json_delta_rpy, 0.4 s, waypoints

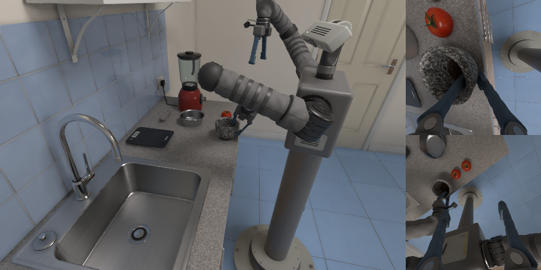R 327 -214 1298, 0 0 -100, -22 -98 0, 124. L 357 -13 956, 33 -5 -94, -93 14 -33, 14. Camera 105 993 1563, 34 -78 -52, -91 -41 1

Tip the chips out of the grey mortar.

{"right": {"position": {"x": -0.1, "y": 0.2, "z": 0.0}}, "left": {"position": {"x": -2.0, "y": 0.1, "z": 10.0}, "rotation": {"roll": 0.0, "pitch": 0.2, "yaw": 0.0}, "grip": 0.01}}
